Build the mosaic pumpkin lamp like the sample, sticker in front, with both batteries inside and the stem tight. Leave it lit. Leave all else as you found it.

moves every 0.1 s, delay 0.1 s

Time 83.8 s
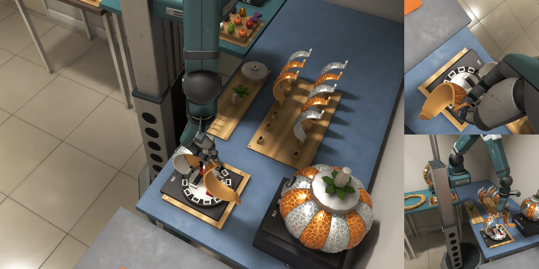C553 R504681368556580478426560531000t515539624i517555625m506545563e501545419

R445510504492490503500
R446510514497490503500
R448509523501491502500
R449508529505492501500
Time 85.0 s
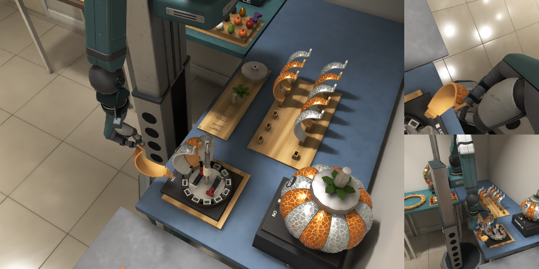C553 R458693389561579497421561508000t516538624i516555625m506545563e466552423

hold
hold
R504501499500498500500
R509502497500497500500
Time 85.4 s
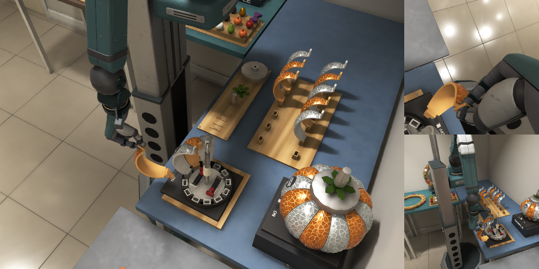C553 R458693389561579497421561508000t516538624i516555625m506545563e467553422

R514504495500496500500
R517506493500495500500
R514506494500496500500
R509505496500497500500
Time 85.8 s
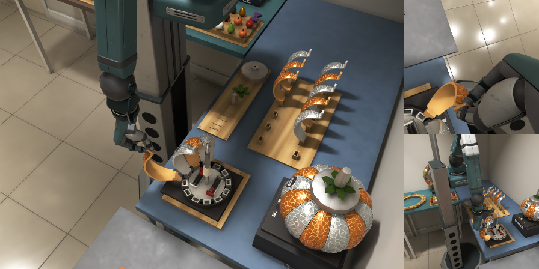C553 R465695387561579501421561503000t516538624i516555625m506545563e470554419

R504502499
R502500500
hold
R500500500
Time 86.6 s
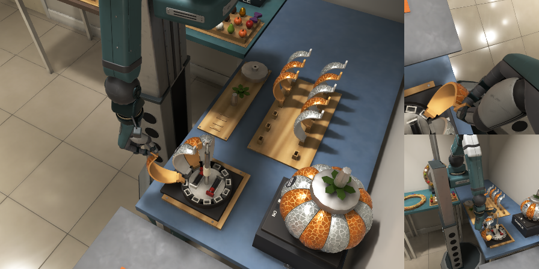C553 R466697386561579503421561501000t516538624i516555625m506545563e471555418

R500506499
hold
hold
hold
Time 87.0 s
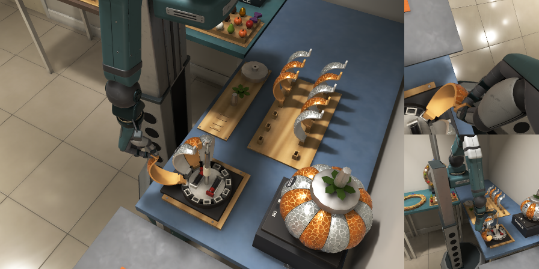C553 R466699385561579502421561501000t516538624i516554625m506545563e471557417

R505500500
R509499500
R513498500
R517496499
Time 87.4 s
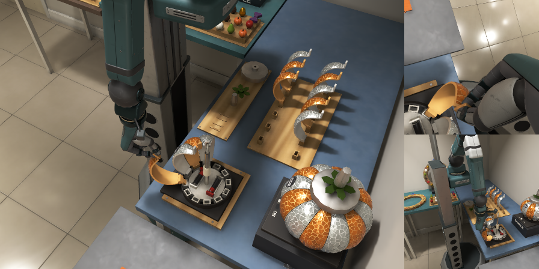C553 R469698385561579502421561501000t516538624i516554625m506545563e472557416

R520496499501500500500
R520497500i501492497
R520497500
R520498499
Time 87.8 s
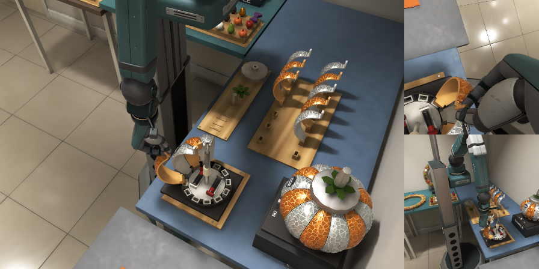C553 R476696385561579503421561502000t516536624i517553624m506545563e477554416

R520500499
R519501500
R517502500t500513496i501495498
R515502500
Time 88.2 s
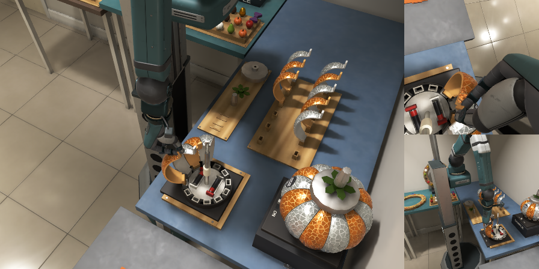C553 R484695384561579503421561502000t516534625i517551624m506545563e483553416

R513503500
R511505500
R510506501500500500500
R509507501i500496499
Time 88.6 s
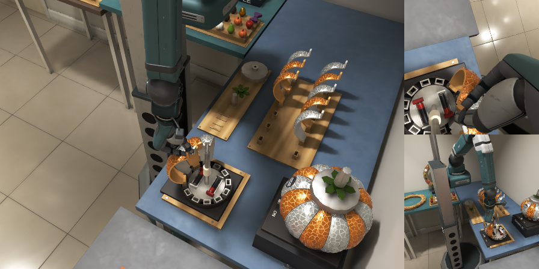C553 R490696384561579503421561502000t516533625i517551624m506545563e486553414

R507508500
R506508500
R504506500
hold
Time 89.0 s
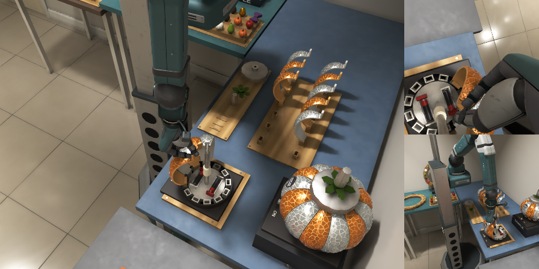C553 R493699384561579503420561502001t516533625i517552624m506545563e488555412

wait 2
R500501500t501512497i501497500
R500500500t500504499i500499500
R500498500t500499500i500501500
R499496500t500497500i500503500
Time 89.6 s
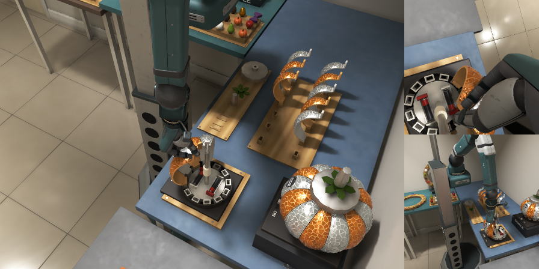C553 R493698384561579503420561502002t516532626i517552625m506545563e489555412

R499495500t500496499i499504499
R499492502500499500500
R496485507500497500500t500499499i499504500m500500502
R495480513500491500500t499501500i499505501
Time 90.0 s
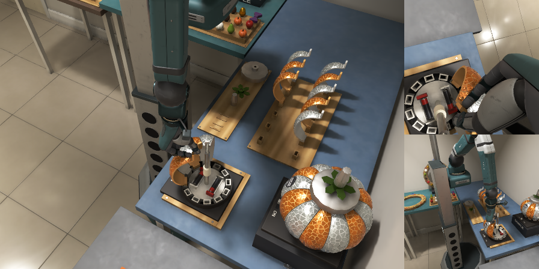C553 R493696384561579503420561501007t516528625i516556624m506545563e489553414

R505483525502477499500t499502500m500499507
R519490535504463497500t499502500i499504501m500499504
R532497538506454497500t500502500m500498505
R540500537506450496500m500499504
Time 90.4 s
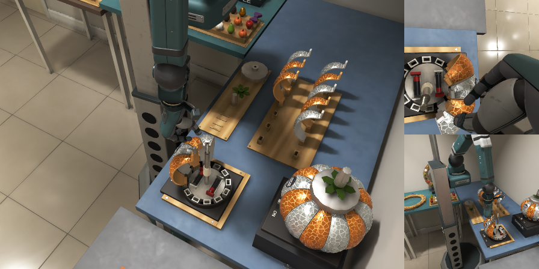C553 R495689396558578525426563477008t515530625i516561625m507544568e490546419

R542501535506448495500
R541501535506448495500
R539501534507449495500m500501502
R537501534507448495500
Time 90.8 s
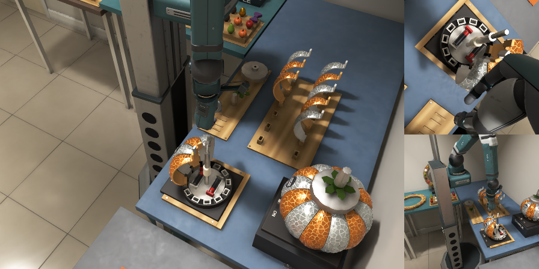C553 R513689413525571566465570438007t515531625i515562625m507542572e505546419

R535502533507448495500
R534501532507449495500m499501501
R533501532507449495500
R532501532508449496500
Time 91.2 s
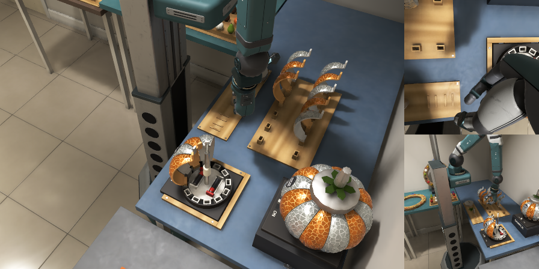C553 R528689428472563572522577440007t515531625i515562625m507543574e526547423

R531501532509449496500
R530501531509449497500
R529501532509449497500
R529501532510450498500
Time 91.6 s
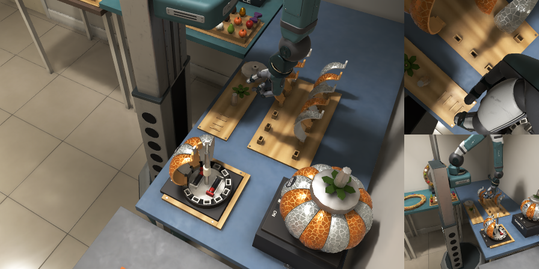C553 R541689442429559539558580484007t515531625i515562625m506544574e548549435

R528501533511450499500
R528500533511449499500
R529500533512450500500
R529500534513450501500
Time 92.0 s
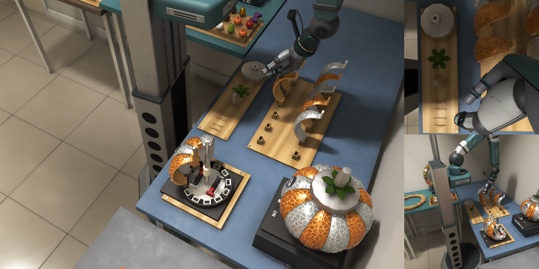C553 R554689456420558487549577541007t515531625i515562625m506544574e564552456

R530501535514450502500
R532500536515451504500
R535499537516451505500
R536499538516452506500
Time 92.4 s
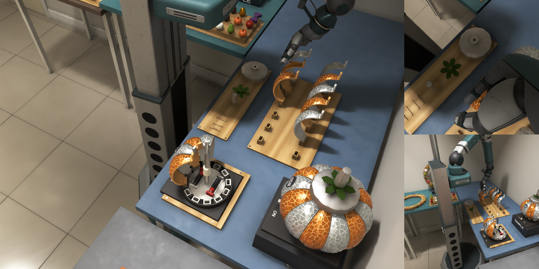C553 R569690471445564446499564577007t515531625i515562625m506544574e572556478

R538499538516456507500
R539498537516459508500
R538498534515464508500
R534500529513470507500
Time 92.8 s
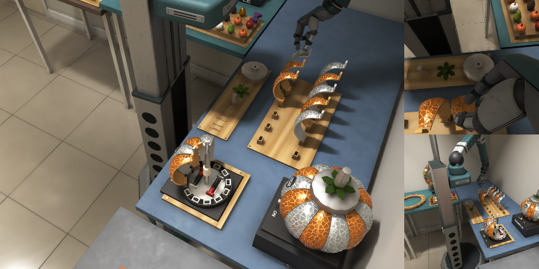C553 R587689488480575437440542568007t515531625i515562625m506544574e575562495

R522507519509480504500
R510513508505491502500
R504510502502497501500
hold
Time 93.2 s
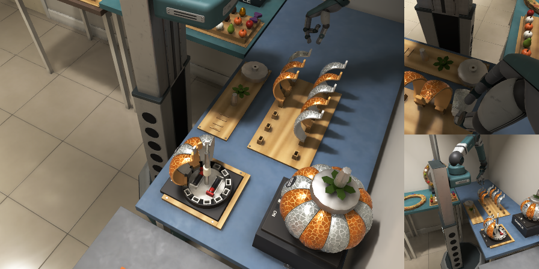C553 R598692497493583444419528551007t515531625i515562625m506544574e577570501

hold
hold
R498507496500501500500
R496513492499503500500
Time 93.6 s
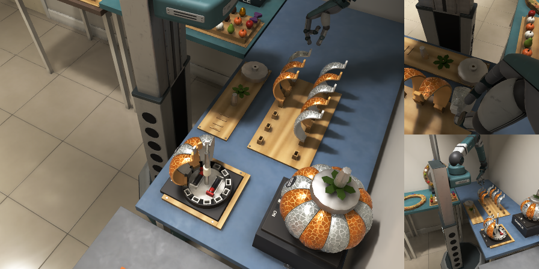C553 R598693497493583444418528551007t515531625i515562625m506544574e578571501

R496514491499503500500
R496512493500502500500
R497508496
hold
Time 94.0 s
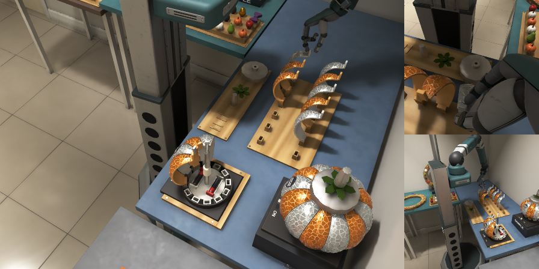C553 R596699494491582444420528553007t515531625i515562625m506544574e579575500

hold
Rt500506500i500497501
hold
Rt500506499i501496500
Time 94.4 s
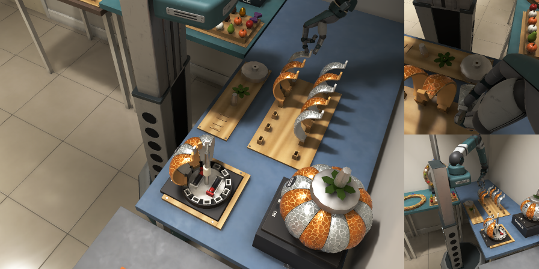C553 R596699494491582444420528553004t515533625i516559626m506544574e580575499

Rt500501500i501494500
Ri501494500
Ri501494500
Rt500505498i500497498
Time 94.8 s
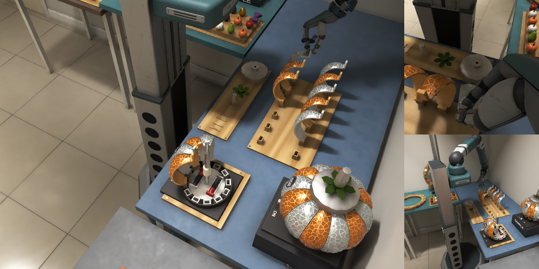C553 R596699494491582444420528553000t515535625i516554626m506544574e580575499

Rt501511496i501495497m501500498
Rt501514495i501492496m501500497
hold
Rt501509497m500500497
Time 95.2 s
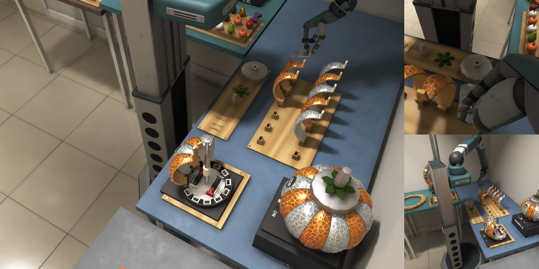C553 R596700494491582444420528553000t515538624i516555625m507544572e580575499

Ri502490496m500500497
Rm500500497
R500499500
R500493499m500500497
R499487499
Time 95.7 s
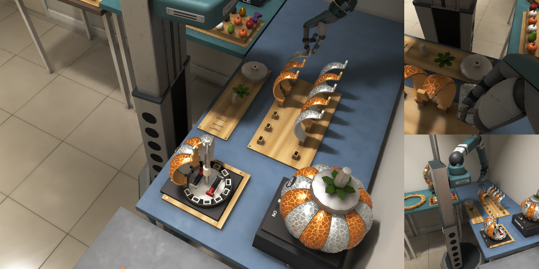C553 R596699494491582444420528553000t515538624i517554625m507544568e580575499

R495488502500499500500
R489491506500498500500t502510497m500500497
R483493510500496500500
R480494512500495500500
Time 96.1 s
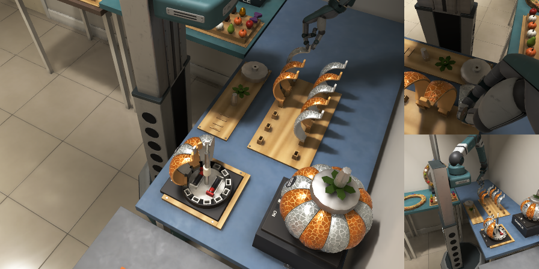C553 R594695495492583444419528552000t515538624i517554625m507544566e578570500

R481495510500495500500m500501498
R486494508500496500500
R492485508501496500500
R500474509502495498500
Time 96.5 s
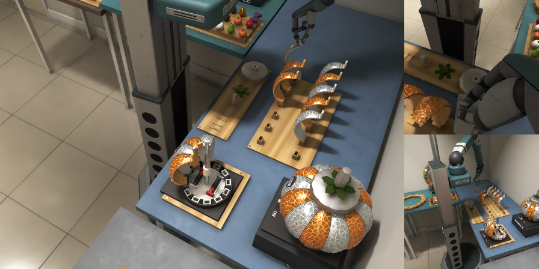C553 R586692500496582444416528546000t516539624i517555625m507545563e574565505

R506463512504493495500
R511456514506492492500t500508498
R510454509505498489500
R506457498502507487500
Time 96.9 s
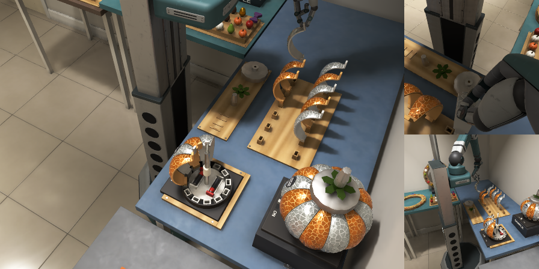C553 R589677505509586449414532539000t516539624i517555625m507545563e564551506

R496467481498519487500
R485479467496531488500
R478490457494540489500
R475497452493545491500
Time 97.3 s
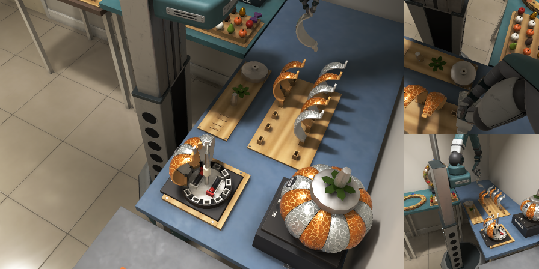C553 R587663498511582444436549559000t516539624i517555625m507545563e551536497

R475499451493548492500
R476499453494548493500
R476498455494548494500
R477498456494549494500
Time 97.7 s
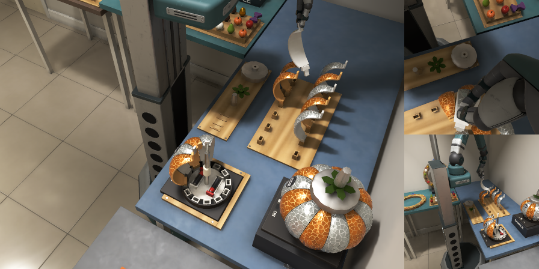C553 R575662476478577440495561579000t516539624i517555625m507545563e544530483

R478498456495549494500
R478498457495550495500
R479498457495550496500
R479497457496549496500
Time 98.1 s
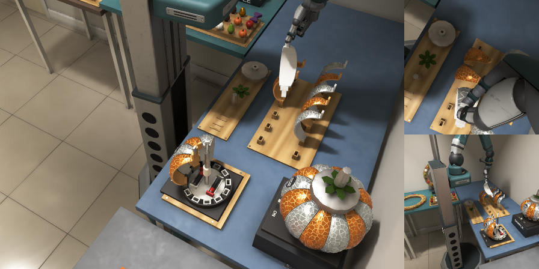C553 R563661456446576464554564554000t515539624i517555625m507545563e536526470

R478497457496549495500
R478498457495549495500
R477498456496549496500
R475497454496550496500
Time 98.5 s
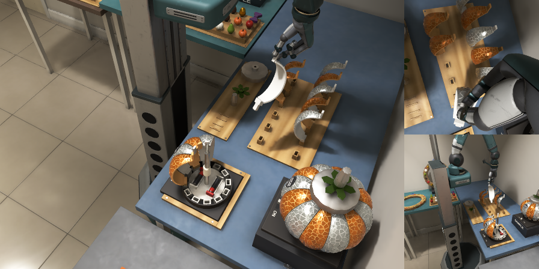C553 R553660438439579504579562496000t515539624i517555625m507545563e527525461

R474497452495549495500
R472497452495549495500
R469497451495549495500
R468498450495549494500
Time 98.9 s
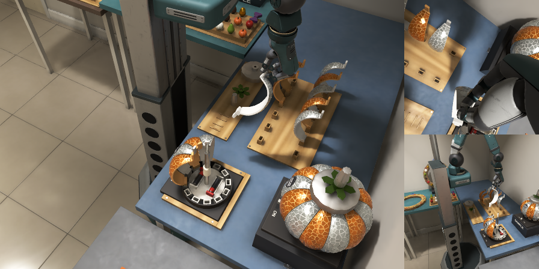C553 R542659420462584540556555438000t515539624i517555625m507545563e518524454

R467498449495548494500
R465497450495546494500
R465497450494545493500
R465498451493544493500
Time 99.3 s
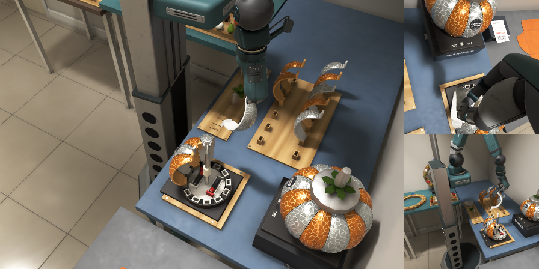C553 R530658399504588547502547412000t515539624i517555625m507545563e510525448

R465498452494542492500
R466498452493540492500
R467498453493538491500
R467499453493538491500
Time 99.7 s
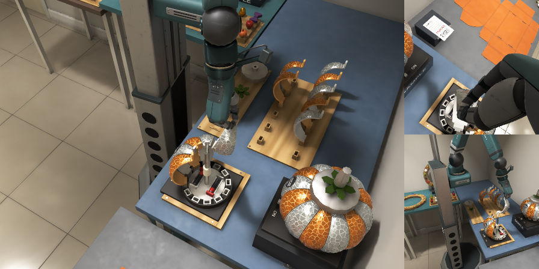C553 R517657377539589524451542423000t515539624i517555625m507545563e504528441

R465501455492537490500t502508497
R464504458492534490500
R461512467492529492500
R459520479493523494500
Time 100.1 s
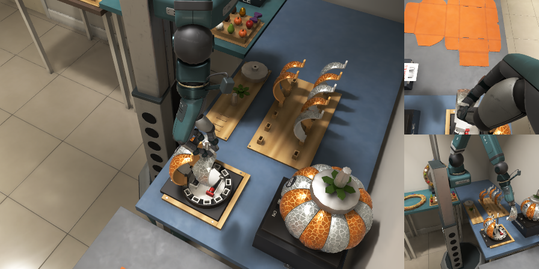C553 R503657357555582487423545455000t516539624i517555625m507545563e498533434

R459528495494514498500
R460534510496506502500
R463536522498499505500
R468536527499496507500
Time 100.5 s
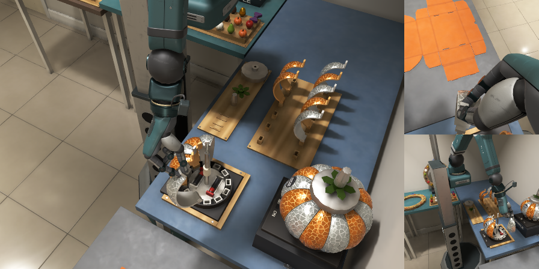C553 R486668353553578467416545471000t516539624i517555625m507545563e490540426

R475534526500495506500
R483530522501495505500
R491523516501496504500
R497516511
